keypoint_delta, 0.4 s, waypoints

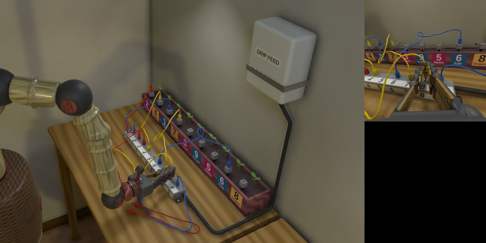R -18 1058 1213, 71 14 69, 70 2 -71, 11. Base. Camera 1141, 2 56 83, 100 -3 0

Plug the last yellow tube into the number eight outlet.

R501501502507501492491501508 B500500500
